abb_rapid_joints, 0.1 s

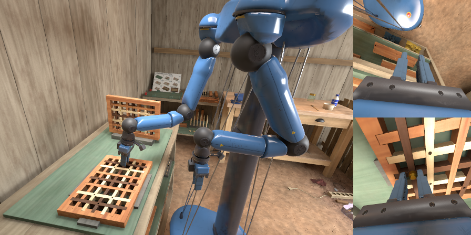R joints -24 13 80 -6 -86 40, 514 -46 882, 16 -5 -99, 27 96 0, 25. L joints -9 -42 138 0 -95 9, 181 197 942, 1 0 -100, 0 100 0, 24. Torso joints 800. Base. Camera 361 742 1472, -13 -91 -38, -99 11 6
T_ROB_R: MoveAbsJ [-24.4,13.4,79.6,-6.4,-85.8,39.8], vmax, fine, tool0;
T_ROB_R: g_MoveTo 24.7;
T_ROB_L: MoveAbsJ [-9.5,-42.2,137.7,0.1,-95.4,9.4], vmax, fine, tool0;
T_ROB_L: g_MoveTo 23.9;
Set_torso [800.4];
Set_base [0.0,0.0,0.0];

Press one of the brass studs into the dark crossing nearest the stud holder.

T_ROB_R: MoveAbsJ [-24.7,13.5,79.3,-6.5,-85.4,40.2], vmax, fine, tool0;
T_ROB_R: g_MoveTo 31.6;
T_ROB_L: MoveAbsJ [-8.7,-42.1,137.8,0.2,-95.7,8.7], vmax, fine, tool0;
Set_base [0.0,0.1,0.0];
